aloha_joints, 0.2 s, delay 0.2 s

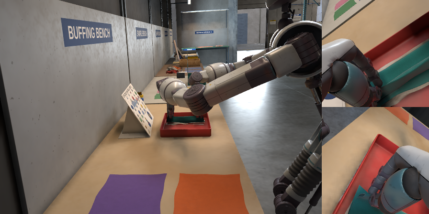R joints 77 61 -70 102 107 -69 -72, 587 -255 64, -1 -1 -100, -23 97 -1, 0, tips 21 51 152, 30 67 154, 6 65 153. L joints 84 9 -70 69 74 -59 -26, 773 -208 68, 0 1 -100, -23 97 1, 0, tips 22 -51 151, 30 -69 154, 6 -66 152. Torso joints 489. Base. Camera 208 1539 586, 33 -91 -24, -94 -33 -5
[1.469, 0.153, -1.226, 1.205, 1.295, -1.034, -0.452, 0.00, 0.022, -0.051, 0.151, 0.030, -0.069, 0.154, 0.006, -0.066, 0.152, 1.343, 1.062, -1.228, 1.785, 1.863, -1.200, -1.265, 0.00, 0.021, 0.051, 0.152, 0.030, 0.067, 0.154, 0.006, 0.065, 0.153, 0.489, 0.000, 0.000, 0.000]

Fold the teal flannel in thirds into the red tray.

[1.450, 0.171, -1.226, 1.215, 1.293, -1.024, -0.465, 0.00, 0.023, -0.064, 0.147, 0.029, -0.060, 0.151, 0.006, -0.066, 0.152, 1.327, 1.046, -1.235, 1.785, 1.843, -1.178, -1.257, 0.00, 0.023, 0.065, 0.147, 0.029, 0.057, 0.150, 0.006, 0.064, 0.152, 0.489, 0.000, 0.000, 0.000]
